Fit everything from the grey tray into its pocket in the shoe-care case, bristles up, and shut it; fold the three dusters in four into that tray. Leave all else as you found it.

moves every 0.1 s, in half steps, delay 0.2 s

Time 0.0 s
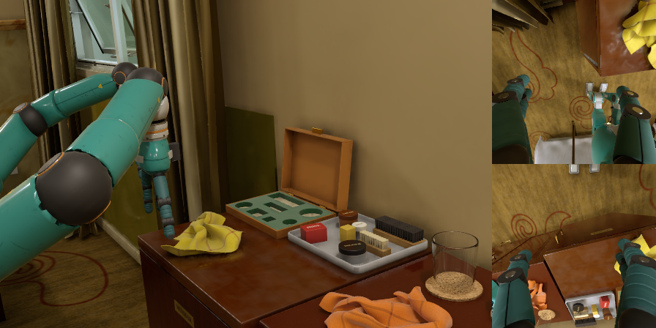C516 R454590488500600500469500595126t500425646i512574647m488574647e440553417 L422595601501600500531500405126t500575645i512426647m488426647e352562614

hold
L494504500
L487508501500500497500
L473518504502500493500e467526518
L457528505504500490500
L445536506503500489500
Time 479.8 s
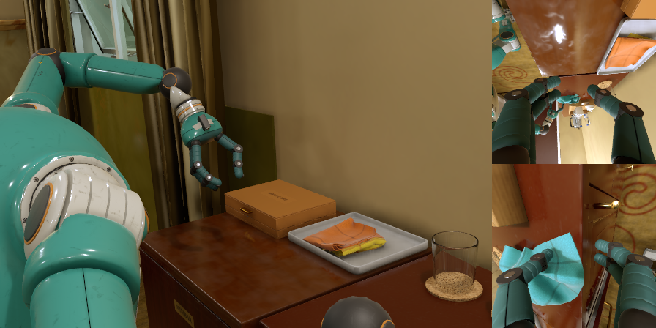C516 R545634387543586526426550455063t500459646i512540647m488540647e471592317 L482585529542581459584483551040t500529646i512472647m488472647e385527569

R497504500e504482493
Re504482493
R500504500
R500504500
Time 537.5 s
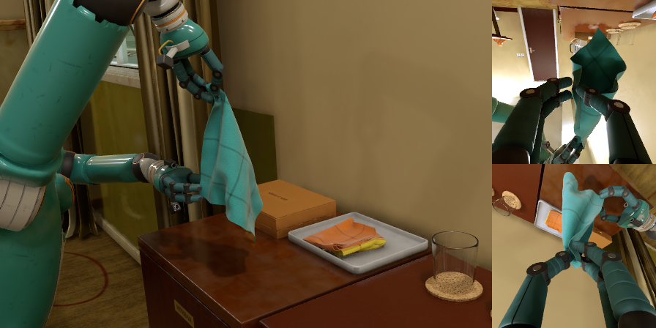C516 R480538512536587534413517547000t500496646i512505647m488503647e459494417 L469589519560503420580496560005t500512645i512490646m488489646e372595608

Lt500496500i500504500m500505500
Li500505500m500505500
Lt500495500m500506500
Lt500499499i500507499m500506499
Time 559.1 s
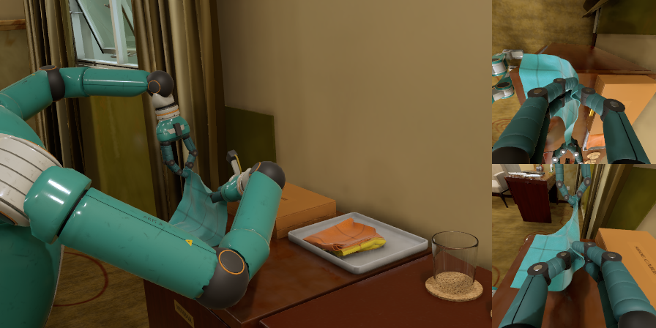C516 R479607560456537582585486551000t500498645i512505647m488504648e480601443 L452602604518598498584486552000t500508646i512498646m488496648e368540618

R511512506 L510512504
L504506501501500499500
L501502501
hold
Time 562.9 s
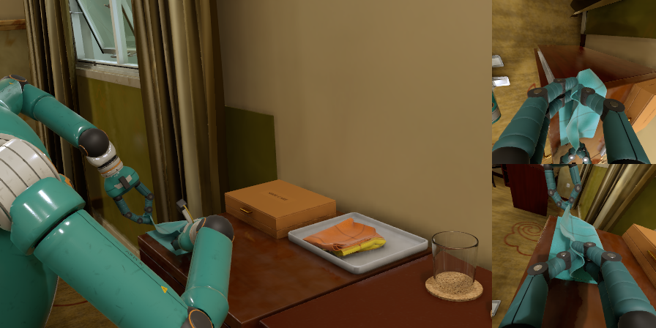C516 R455626550463535586580464548000t500498645i512504647m488504648e467615426 L424626590541590513577458548000t500507646i512498646m488496647e342544619

Rt500513493i500489494m500487493 Lt500485492i500510495m500512493
Rt500502497i500498497m500496496 Lt500495496i500500498m500502497
Rt500487500i500510499m500510498 Lt500508499i500488500m500489499
Rt500480501i500516500m500516499 Lt500515500i500482501m500484500
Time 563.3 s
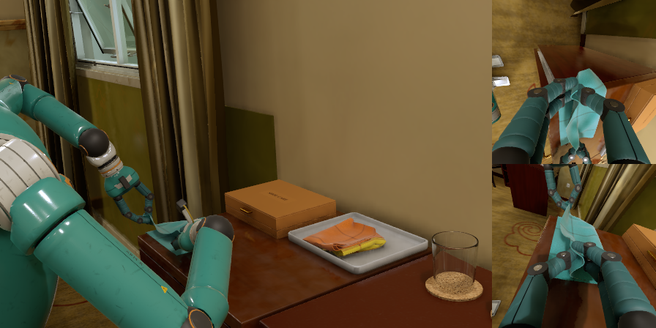C516 R455626550463535586580464548000t500498645i512505647m488505648e467615426 L424626590541590513577458548000t500507646i512497646m488496647e342544619

Rt500478502i500516501m500517500 Lt500516501i500482501m500483500
Rt500488501i500510501 Lt500509501i500490501m500490501
Rt500496500i500504500m500504500 Lm500496500
hold
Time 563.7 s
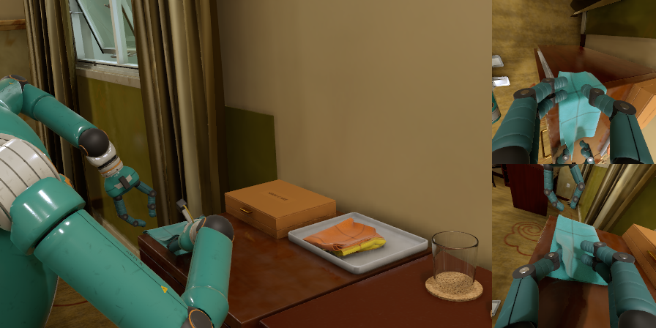C516 R455626550463535586580464548024t500479646i512520647m488519646e467615426 L424626590541590513577458548024t500521645i512480647m488481646e342544619

Rt500501500
hold
hold
hold
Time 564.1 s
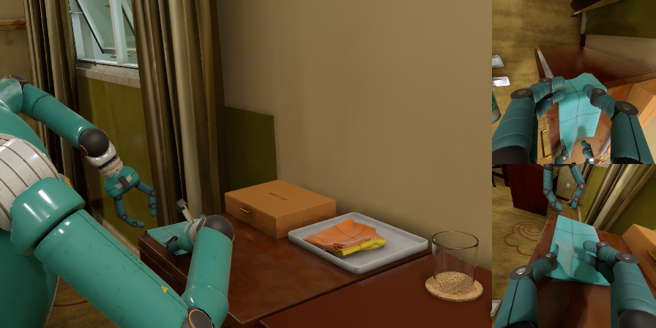C516 R455626550463535586580464548027t500477645i512521647m488522646e467615426 L424626590541590513577458548027t500523646i512479647m488479647e342544619

hold
hold
Le496508499
Le489516500
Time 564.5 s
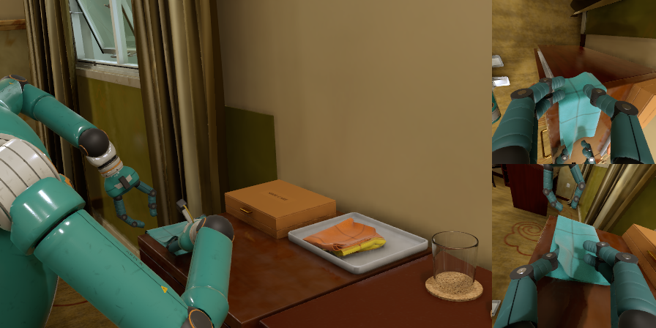C516 R455626550463535586580464548027t500478646i512521647m488522646e467615426 L424626590541590513577458548027t500523646i512479647m488479647e342544619

Le486522500
Le486526500
Le484534501
Le484532501
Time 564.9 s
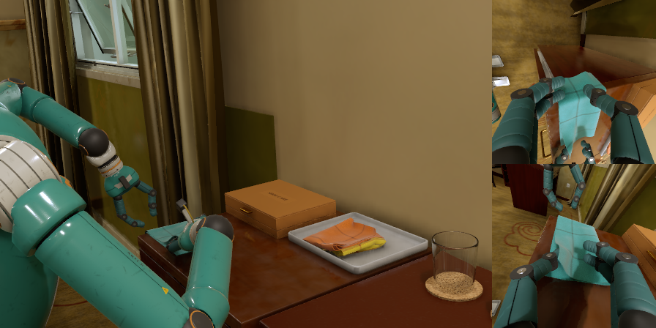C516 R455626550463535586580464548027t500478646i512521647m488522646e468616426 L424626591541590513577458548027t500523646i512479647m488479647e341546619

R499504499 Le487530501
Le486532500
L500498500501500499500e484534498
Le486542497
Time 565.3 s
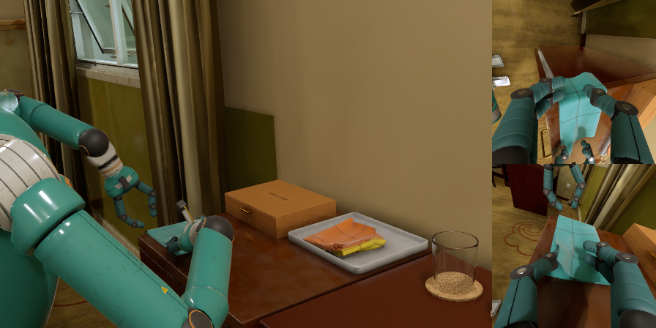C516 R455626550463535586580464548027t500478646i512521647m488522646e467616426 L424626591541590512577458548027t500522646i512479647m488479647e338553619

Le487546496
Le486550494
Le489554491
Le489562488
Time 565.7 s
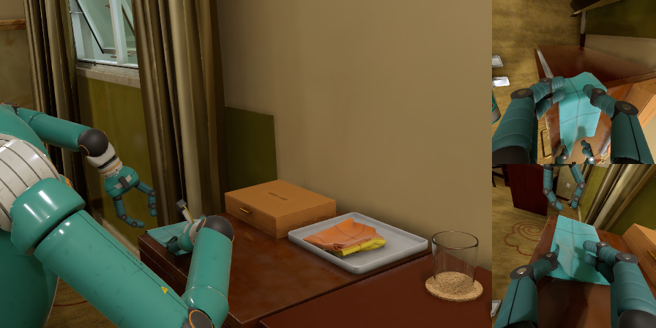C516 R455626550463535586580464548027t500478646i512521647m488522646e467616426 L424626590542590513577458548027t500522646i512479647m488479647e335561618

Le490568484
Le492572480
Le496574476
R499500499 L499502499e498556480
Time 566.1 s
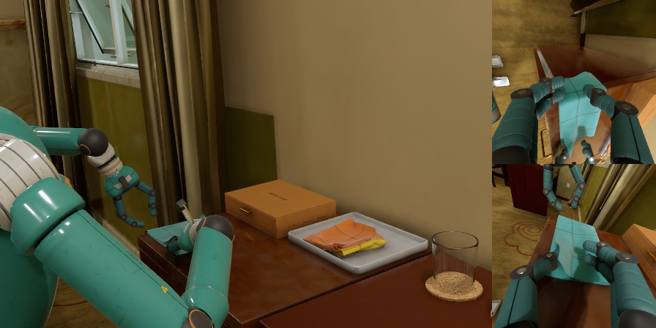C516 R455626550463535586580464548027t500478646i512521647m488522646e467615426 L424626591542590513577458548027t500522646i512479647m488479647e333574616

R497498497 L499500499e499524490
R494496491 L494496497e496502499
R492494486 L489494494e492494500
R490494481 L485492493e489492500
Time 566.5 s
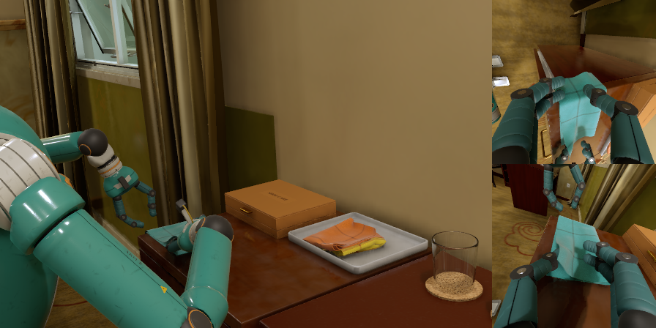C516 R455625549463535586580464548027t500478646i512521647m488522646e467615426 L424626590542590513577458547027t500522646i512479647m488479647e332585612

R492490480 L485488495
R496490479 L485488495
R502488479 L485486495
R505488479 L489484497e492526489
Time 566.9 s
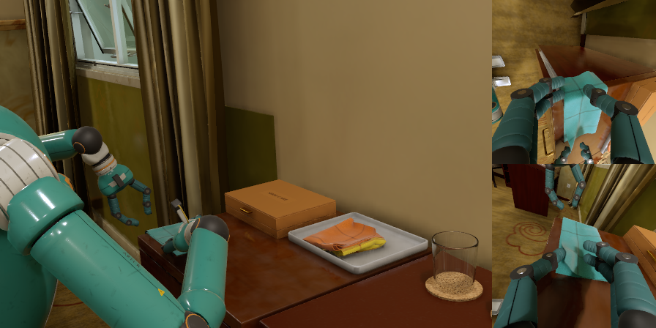C516 R453624545463535586580464548027t500478646i512521647m488522646e467615422 L421624589542590513577457547027t500522646i512479647m488479647e329583612

R505488479 L490484501e501588463
R502488479 L489490503e504592458
R503488480 L491496503e502544479
R503492486 Le501508496
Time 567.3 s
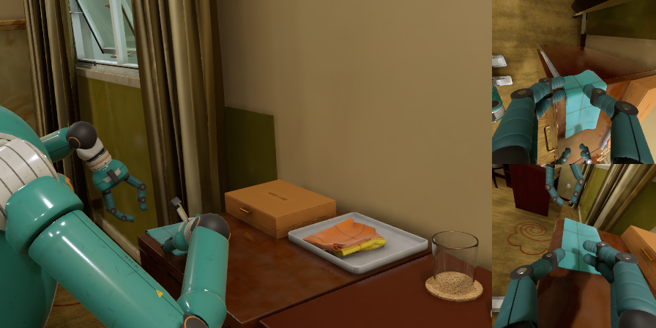C516 R454622541463535586580464548027t500478646i512521647m488522646e467613418 L419621589542590513577457547027t500522646i512479647m488479647e328590609

hold
R500498500
hold
R500500500
R501500499 L506500509504502496500t500509500i500491500m500491500
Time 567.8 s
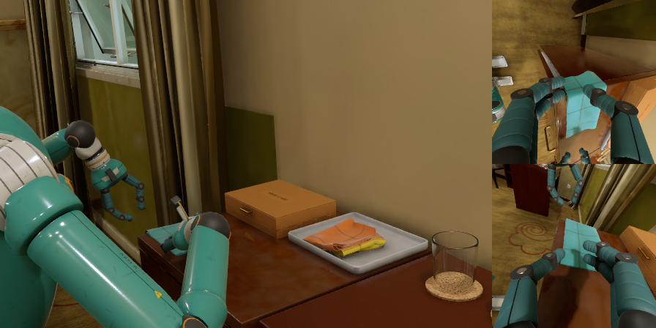C516 R454620538463535586580464548027t500478646i512521647m488522646e467612415 L417621589542590513577458547027t500522646i512479647m488479647e328596606

R501500496 L514500520509508489500t500517500i500483500m500483500
R503498494499500499500 L518502530513510485500
R504494490 L521502533516512482500
R505492485499502496500 L521500533517514483500
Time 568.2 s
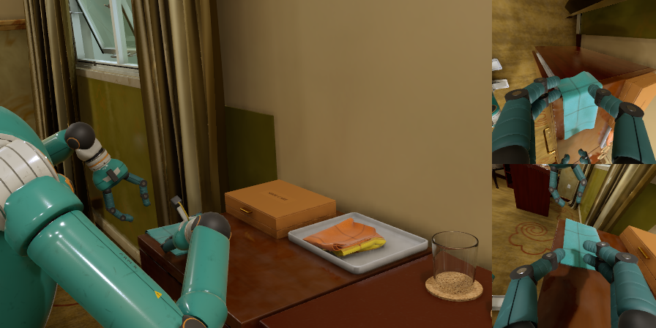C516 R454620538463535586580464548027t500478646i512521647m488522646e467612414 L420621592547587515576452543048t500534646i512468647m488468647e326595606

R506490480497502494500 L519500531516518485500
R509488475497502494500 L519502531516520488500e476500490
R512486472497502494500 L521502530516522488500
R510486470497502494500 L522502532516522488500e482482501
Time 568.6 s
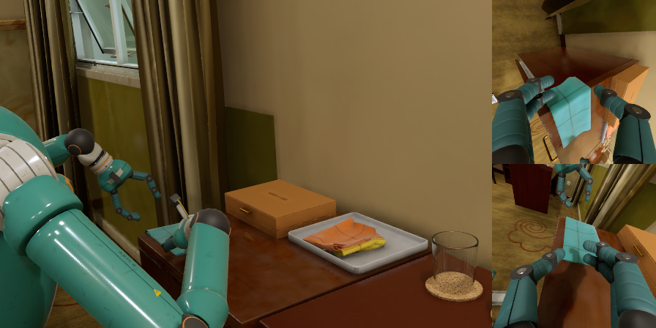C516 R455618535465537586579462548027t500478646i512521647m488522646e468610412 L424621598557580519574440530060t500539646i512462647m488462647e320595604

R510486470497502494500 L521500533514524489500e481460512
R512486469497502494500 L518502530512524489500e481446518
R512484469496502493500 L515506524509524489500e481440518
R512486469496504493500 L510508519503524489500e484440515
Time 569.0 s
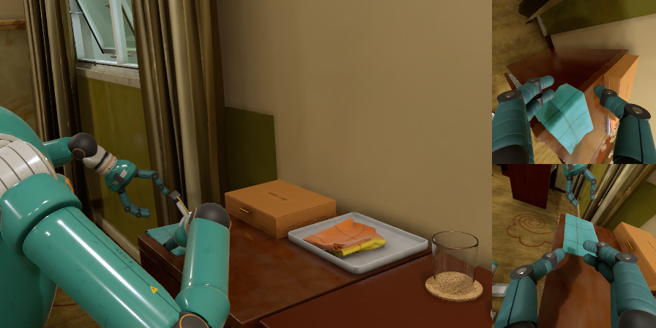C516 R458615528469541586578460548027t500478646i512521647m488522646e469606406 L429621606568572516572431507060t500539646i512462647m488462647e316591604

R512486469496504493500 L507508516499524487500e487434515
R513488471497502494500 L505510511496522484500e497418520
R515490472497502494500 L508510509495522483500e518388530
R512492475496502496500 L510508507493518484500e546374533
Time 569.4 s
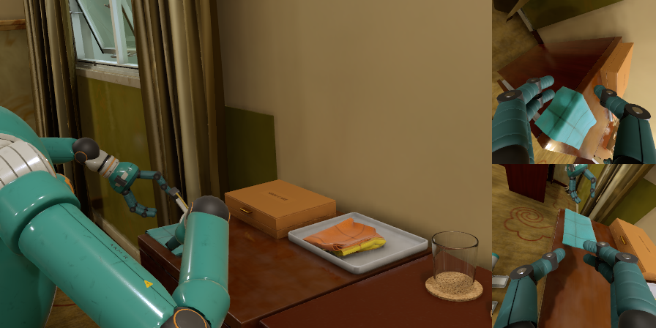C516 R461612521473545585577457547027t500478646i512521647m488522646e470601399 L431623609576565504566425494060t500539646i512462647m488462647e313577608

R509496483496502496500e500488489 L511506506495512489500e555396528
R506496489497502497500e500486489 L504502507497508491500e546424516
R504498490499502499500e500488489 L497500511497506491500e534442509
R506496489499502499500 L496500510496506493500e528464506
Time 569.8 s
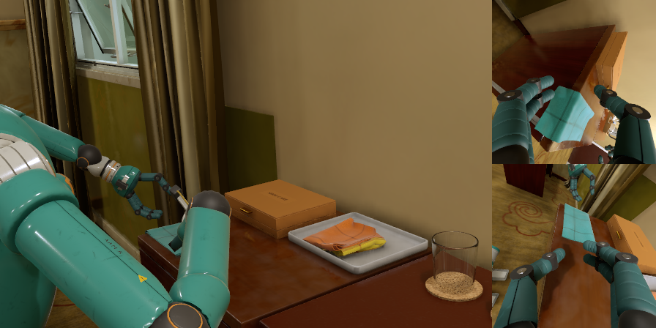C516 R463611516476548584576455547027t500478646i512521647m488522646e470596394 L434624611581558493557418490060t500539646i512462647m488462647e320554614

R506498489497502497500 L498506507497506494500e525478506
R507496487497502497500 L500506506496508493500
R512496480496502496500 L504508510495514486500
R517496472494504494500 L503516509490522481500
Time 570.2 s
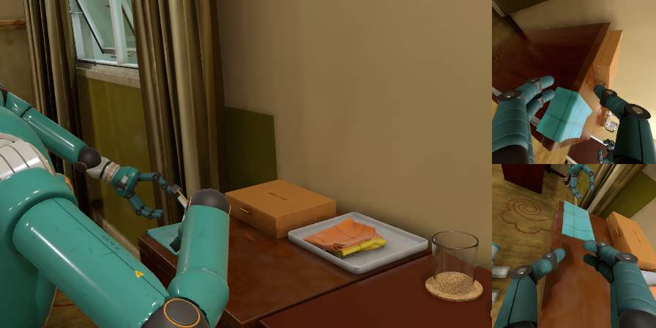C516 R465610514478549584576455546027t500478646i512521647m488522646e470594392 L434624613584552489551415489060t500539646i512462647m488462647e327545616

R518492469494504491500 L501514507490524479500
R518492469494504491500 L496516501489524480500
R519492471493506493500 L492520494490526481500
R519492471494506494500 L489522488490528484500
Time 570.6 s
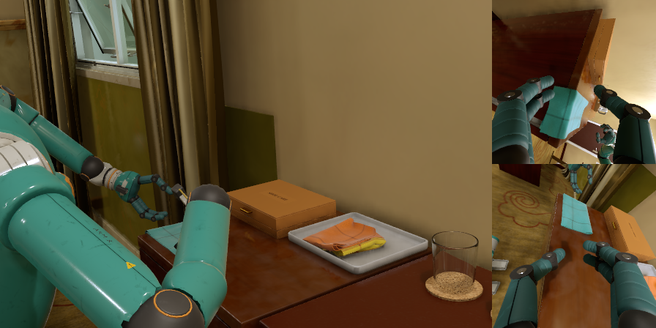C516 R468609509482553583575453546027t500478646i512521647m488522646e469588387 L434626614588541475539409488060t500539646i512462647m488462647e331549617

R516494471494504494500 L486522486490530484500
R515494472494504494500 L485520484490532484500
R515494475494504494500 L485522484492532486500
R515496478496504496500 L486522486490532487500
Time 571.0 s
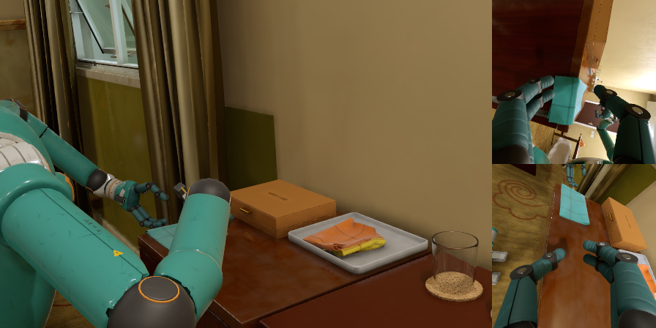C516 R472607502489558581575451545027t500478646i512521647m488522646e467582382 L431630611584526451523403488060t500539646i512462647m488462647e336559619

R512496483496502496500 L488522487490532487500
R509498489 L488520487492534489500
R504498493499500499500 L488520484493536490500
R503500494 L490516487493530493500
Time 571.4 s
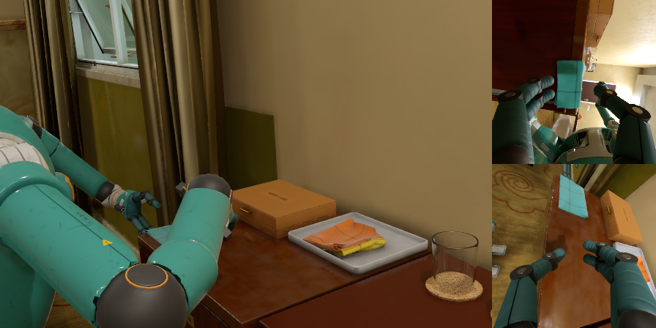C516 R475606497492561579574450545027t500478646i512521647m488522646e466576378 L428635608571514431510401491060t500539646i512462647m488462647e343571618

L494510491494516497500
hold
hold
hold
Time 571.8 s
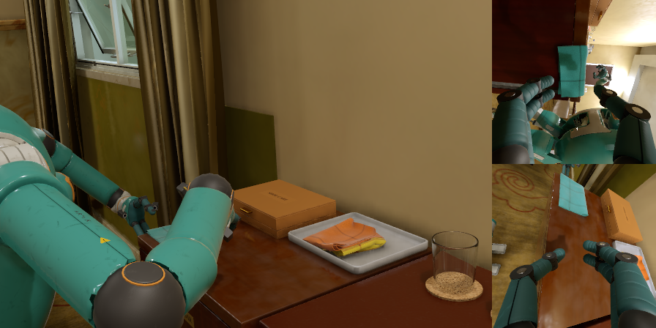C516 R476606496493561579574450546027t500478646i512521647m488522646e465575377 L426637605559508420505400493060t500539646i512462647m488462647e352580616

Lt500507500i500493500m500493500
L503502497t500510500i500490500m500490500
L504502493
L506502489
L507502490
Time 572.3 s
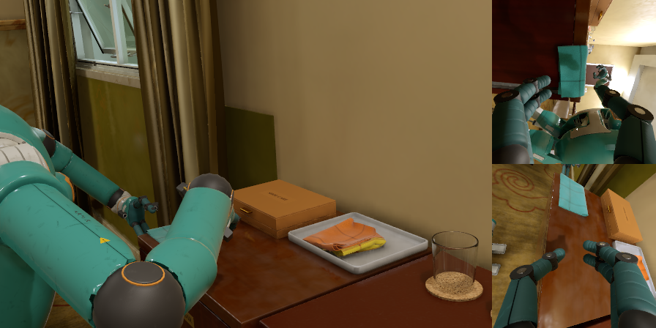C516 R475606496493561579574450546027t500478646i512521647m488522646e465575377 L426638605559508420505400493071t500545646i512457647m488457647e352580616

L506504492501500499500
L506504492
L506504489
L506502489
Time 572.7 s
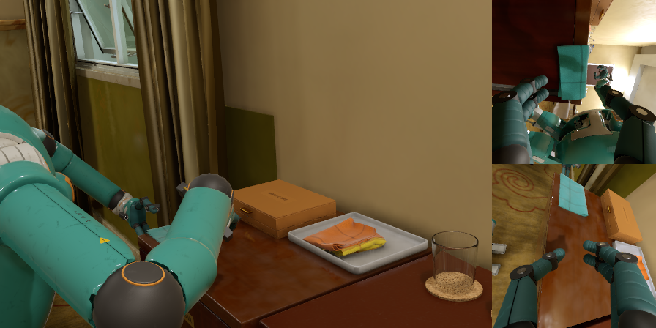C516 R475606496493561579574450546027t500478646i512521647m488522646e465575377 L428638603559508420504400493079t500549646i512452647m488453647e352580616

L506502492e504494504
L506504492
L507504490501500501500
L506500492
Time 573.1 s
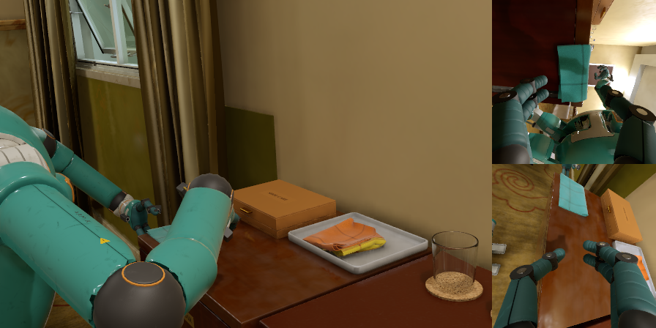C516 R475606496493561579574450546027t500478646i512521647m488522646e466575377 L429639601559508420504400493080t500549646i512452647m488452647e353580617

L506502492
R500500500500502500500 L506504492
L507502490
L506502489
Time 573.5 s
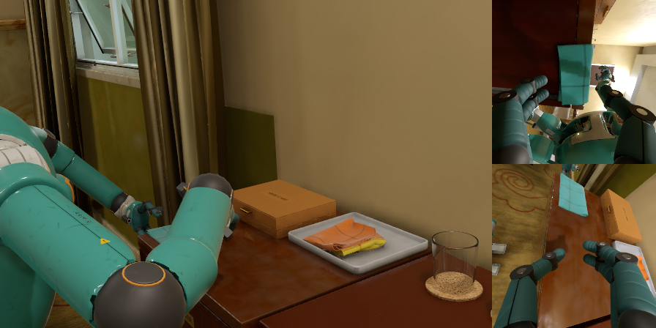C516 R476606496493561579574450545027t500478646i512521647m488522646e466575377 L430640599559509420505400492080t500549646i512452647m488452647e353580617

L504502490
L504502490
L507500490
L507500490
